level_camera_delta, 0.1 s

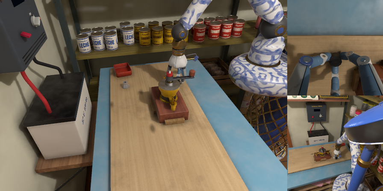R 146 555 864, 1 100 0, -38 0 -93, 23, tips 0 -19 146, 17 10 146, -17 10 146. Base. Camera 593, -3 60 80, 100 5 0

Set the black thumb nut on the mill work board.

R500507500500500500485t500510496i489493495m511493495 B500500500
